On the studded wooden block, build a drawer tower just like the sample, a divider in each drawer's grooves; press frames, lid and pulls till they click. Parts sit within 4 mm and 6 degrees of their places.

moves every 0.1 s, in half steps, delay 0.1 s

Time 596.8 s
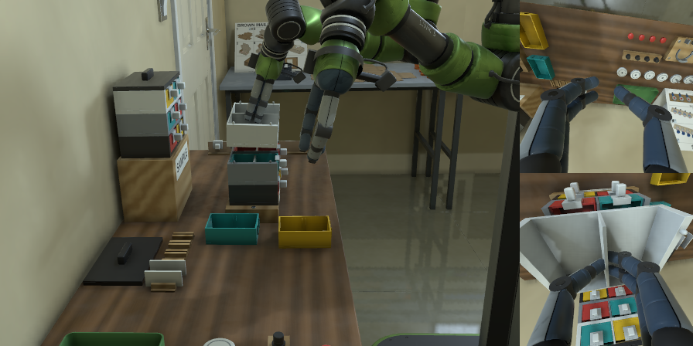C520 R495580559467594491499490401000t500492644i512506646m488506646e588544585 L517561440475597502496501400022t500520645i512481647m488481647e603547485

R498528500495500495500
R498530502495500495500
R498528502495500495500
R500524502
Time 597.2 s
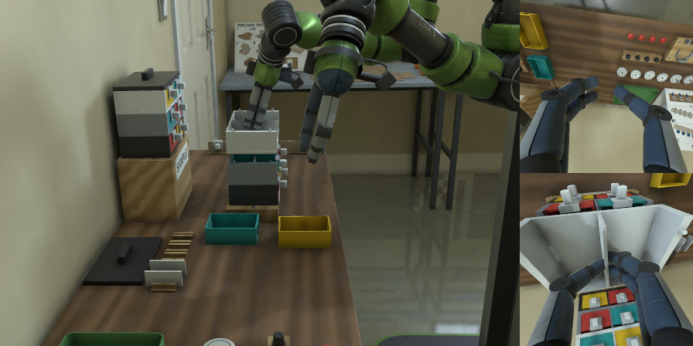C520 R494584559470595489498488401000t500492644i512506646m488506646e587544585 L517561440475597502496501400022t500520645i512481647m488481647e603547485

R500518500
R502514500t500526484i500474485m500477487
R502514502
R502516502
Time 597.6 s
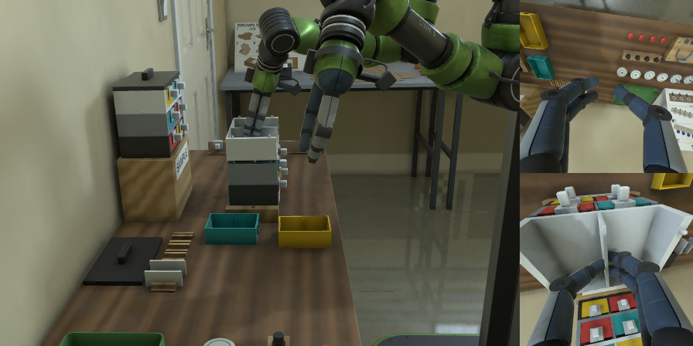C520 R494588559472595487498486401000t500492644i512506646m488506646e587544585 L517561440475597502496501400022t500520645i512481647m488481647e603547485

R502518502
R502522502
R502526502
R502526502
